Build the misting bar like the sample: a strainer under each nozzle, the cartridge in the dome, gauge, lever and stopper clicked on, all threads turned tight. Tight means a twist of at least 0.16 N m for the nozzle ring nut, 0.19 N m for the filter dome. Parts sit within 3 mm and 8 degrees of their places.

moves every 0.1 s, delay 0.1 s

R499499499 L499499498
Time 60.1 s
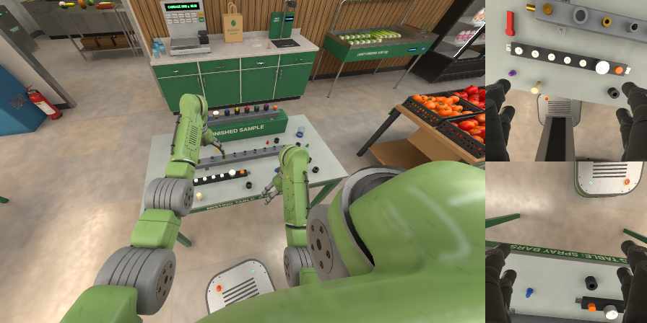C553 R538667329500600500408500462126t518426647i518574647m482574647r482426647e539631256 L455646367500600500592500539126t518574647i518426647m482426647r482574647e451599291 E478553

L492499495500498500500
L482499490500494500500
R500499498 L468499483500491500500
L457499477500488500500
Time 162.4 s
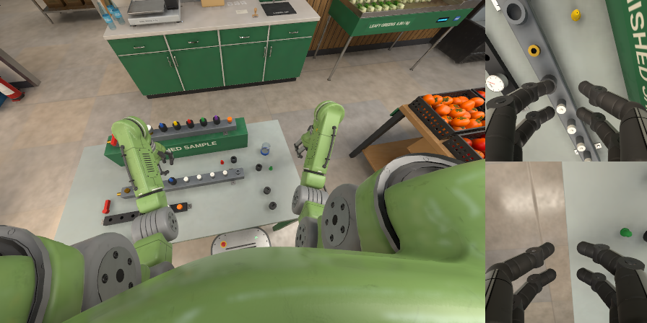C563 R566668349501600500400501497026t518479646i518521647m482521646r482479646e549634278 L405665325501600500517500599028t518522647i518478646m482478646r482521646e435624257 E490562

R452514496500527501500 L453499481500487501500
R456521495500527501500 L457499482500488500500
R461526495500526501500 L462500484500489500500
R472528496500525501500 L471502488500492501500
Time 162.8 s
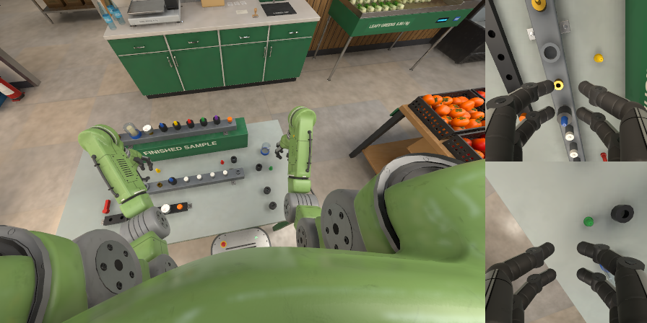C562 R547674347501600500405501532026t518479646i518521647m482521646r482479646e545639275 L387665318501600501500499600028t518522647i518478646m482478646r482521646e430624257 E490562

R483527497500524501500 L480504492
R493522498500517501500 L491503495500499501500
R498515499501509500500 L498500497
R500507499
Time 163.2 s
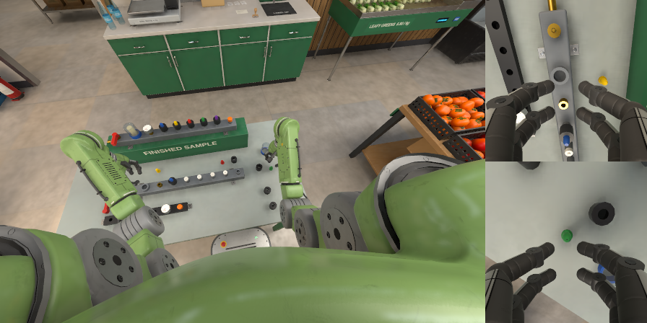C563 R539687346500600499421501562026t518479646i518521647m482521646r482479646e544644272 L378667314500600501493499600028t518522647i518478646m482478646r482521646e427624257 E490562

R501502499
hold
hold
R501499499
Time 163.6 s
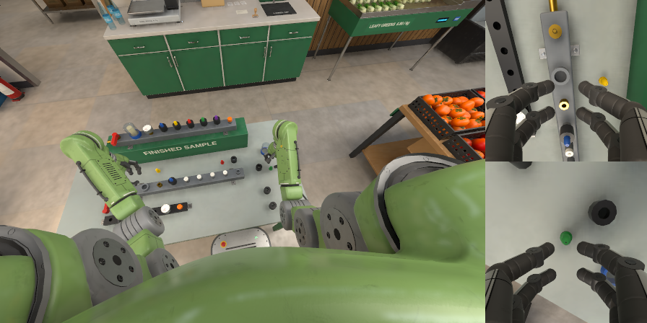C562 R538688346501600500422500563026t518479646i518521647m482521646r482479646e543644272 L377667314500600501493499600028t518522647i518478646m482478646r482521646e426624257 E490562

hold
L502499500
hold
hold
hold
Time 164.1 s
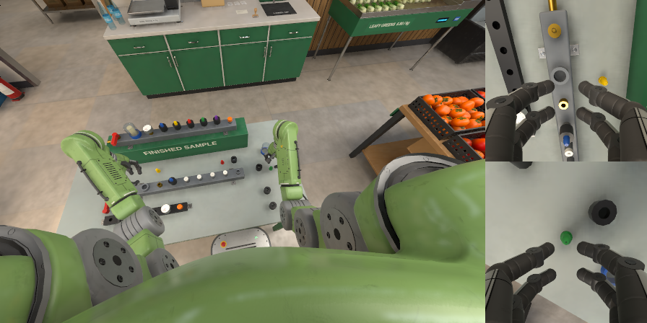C562 R538688346501600500422500563026t518479646i518521647m482521646r482479646e543644272 L378667314500600501493499600028t518522647i518478646m482478646r482521646e426624257 E490562

R501508501500500501500
R502516502
R502518501
R501517499
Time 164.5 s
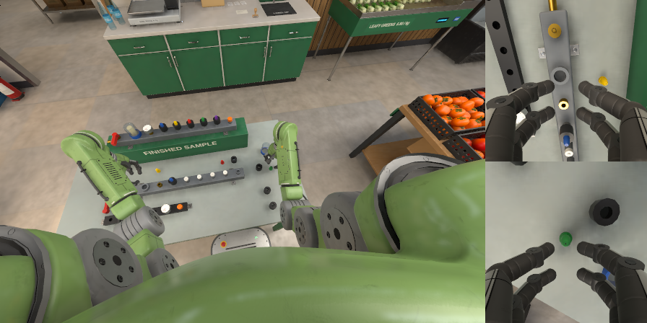C562 R539691347500600500422500563026t518479646i518521647m482521646r482479646e544644272 L378667314500600501493499600028t518522647i518478646m482478646r482521646e427624257 E490562

R500513499
R500510499t500502500i500497500m500498500r500502500
R500506499t500508500i500495500m500492500r500507500
R501504499t500504500m500491500r500509500
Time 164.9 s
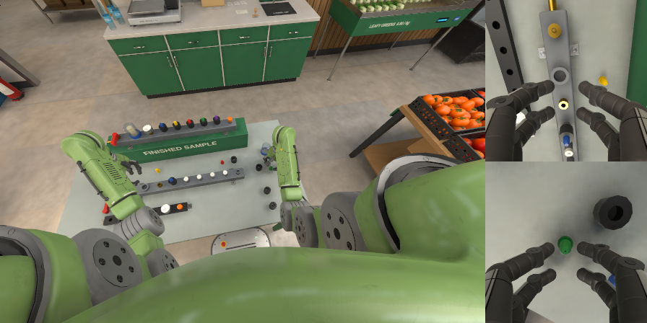C563 R539698347500600500422500563025t518479646i518521647m482521646r482479646e544644271 L378667314500600501493499600028t518522647i518478646m482478646r482521646e426624257 E490562

Rt500504500i500495500m500496500r500504500
Rt500504500i500495500m500496500r500504500
Rt500501500i500498500m500499500r500501500
Rt500504499i500493498m500493498r500507498
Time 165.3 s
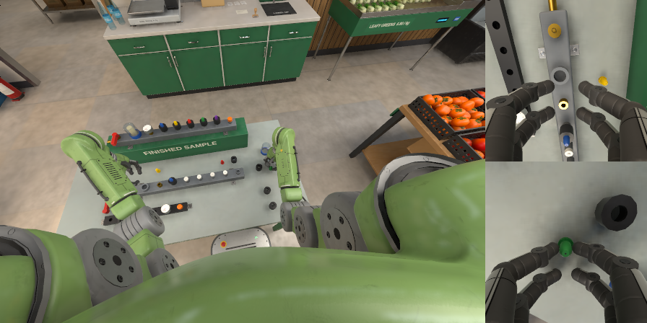C563 R539699347500600500422500563012t518486647i518515647m482513646r482486646e544644270 L378667314500600501493499600028t518522647i518478646m482478646r482521646e426624257 E490562

Rt500507497i500488495m500488495r500512495
Rt500505498i500493497m500493497r500507497
Rt500506498i500493498m500495499r500504499
R501500499i500493498
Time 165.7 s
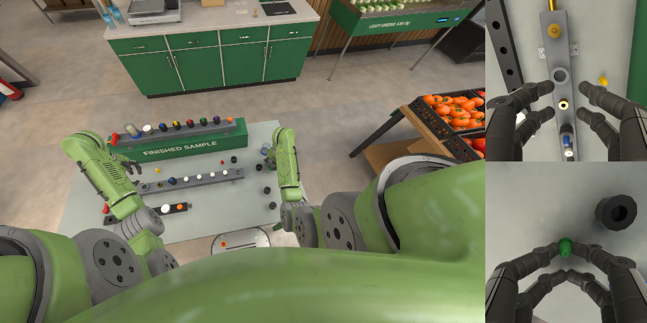C562 R539699347500600500422500563010t518487646i518513646m482507644r482493644e544644270 L378667314500600501493499600028t518522647i518478646m482478646r482521646e427624257 E490562

Rt500506498i500492497m500496499r500503499
Ri500491496m500496498r500505498
Rt500507498i500490496m500496498
Rm500495498
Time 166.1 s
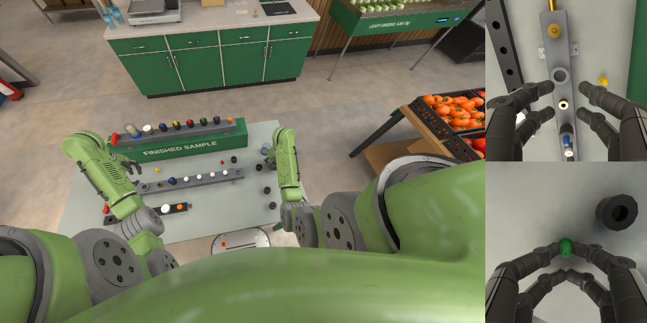C562 R539699347500600500422500563010t518487646i518513646m482506644r482493644e544644270 L378667314500600501493499600028t518522647i518478646m482478646r482521646e426624257 E490562

R501496500r500505498
R501489500t500507497
R499479499i500491497m500496498
R495467498t500506497i500492497m500497499r500504499
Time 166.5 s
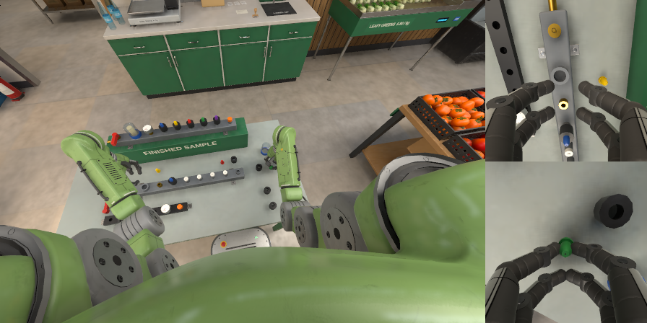C563 R539696347500600500422500563010t518487647i518513646m482506644r482493644e544644271 L378667314500600501493499600028t518522647i518478646m482478646r482521646e426624257 E490562

R487460496
R476458494t500507497i500490496m500495498r500505498
R465463492t500508497i500489495m500494497r500507497
R456472491i500488495m500493497
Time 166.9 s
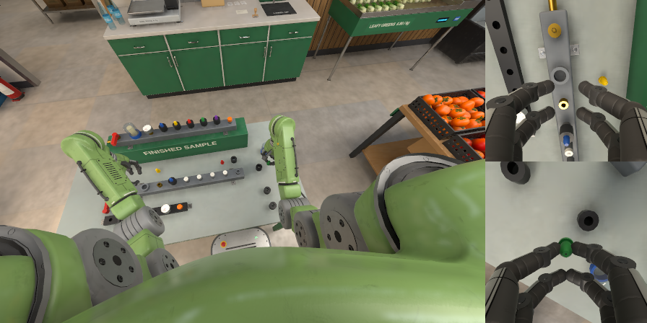C562 R529677345500600501422500563010t518487646i518513646m482506645r482494645e541642273 L378667314500600501493499600028t518522647i518478646m482478646r482521646e426624257 E490562

R451481490
R449487489t500509497m500493497
R448492488
R448496488
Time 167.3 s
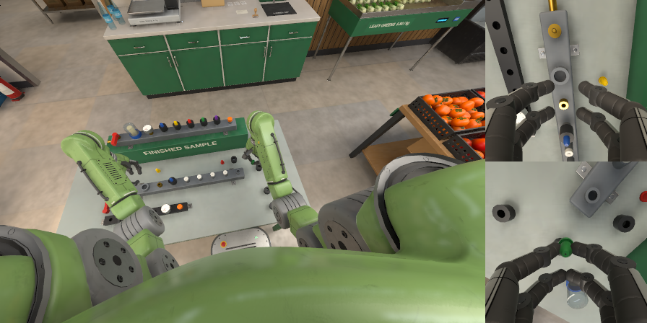C562 R510672341500600500422500563009t518488646i518513646m482506645r482494645e537637274 L378667314500600501493499600028t518522647i518478646m482478646r482521646e427624257 E490562

R448498489t500508496i500489496m500494497r500506497
R447499489t500507497i500491497m500496498r500504498
R447499489t500506497i500492497
R448499489i500491497
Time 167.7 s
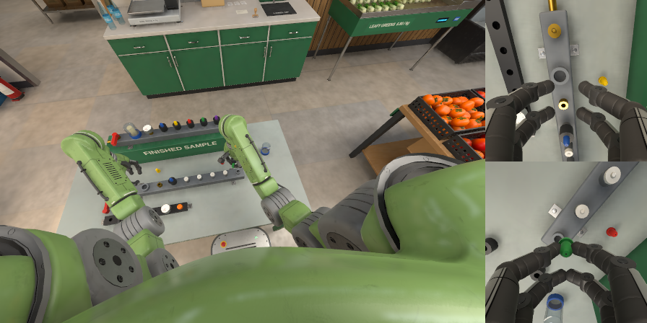C563 R486671336501600500422501563010t518488646i518513646m482506645r482494644e528636276 L378667314500600501493499600028t518522647i518478646m482478646r482521646e427624257 E490562

R453499489i500490496
R461499490t500508497i500489495m500494497r500506497
R471501493t500509497i500487495m500493497r500507497 L502499499
R482503496t500509496m500492496r500508496
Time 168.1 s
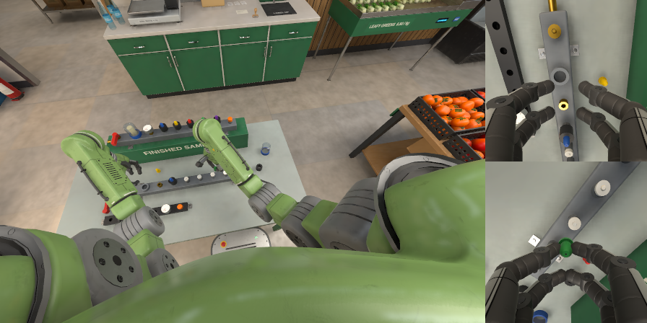C562 R466672331501600500422501563009t518488646i518513646m482506644r482494644e517634280 L378667314500600501493499600028t518522647i518478646m482478646r482521646e427624257 E490562

R492503497i500487495
R498501498r500507497
hold
hold
